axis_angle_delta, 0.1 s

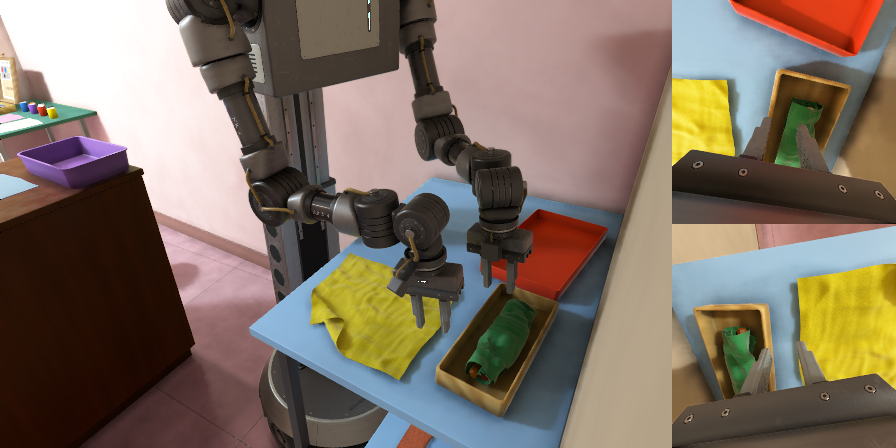R 506 -132 83, 13 5 -99, -92 -37 -14, 36. L 524 51 83, 13 2 -99, 97 18 13, 36. Base. Camera 860 -604 623, -69 53 -49, 63 77 -7

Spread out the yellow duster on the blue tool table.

right position: -5.4 -2.3 -0.6; rotation: -0.10 0.20 0.98 8.2
left position: -2.3 -0.2 -0.7; rotation: -0.39 0.78 0.48 2.1
base: 0.0 0.0 0.0
